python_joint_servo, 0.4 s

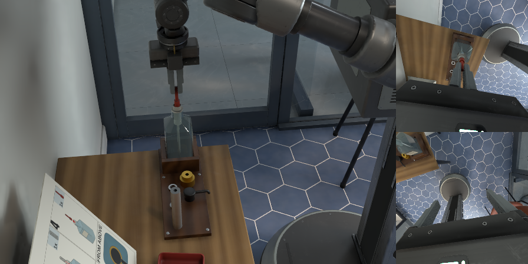R joints 135 36 -87 139 -79 46 -161, 328 -205 393, 0 0 -100, 0 -100 0, 110. L joints 116 0 -114 86 -68 28 89, 535 28 248, -1 0 -100, -100 -7 1, 7. Torso joints 705. Base. Camera 513 1070 964, -2 -77 -63, -100 4 -2
right.servo_j([2.361, 0.625, -1.510, 2.420, -1.378, 0.807, -2.813])
right.gripper.move(0.110)
left.servo_j([2.026, 0.008, -1.984, 1.499, -1.193, 0.491, 1.554])
left.gripper.move(0.007)
torso.move(0.705)
base.move(0.000, 0.000, 0.000)

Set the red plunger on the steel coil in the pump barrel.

left.servo_j([1.994, 0.006, -1.993, 1.499, -1.181, 0.461, 1.558])
left.gripper.move(0.021)
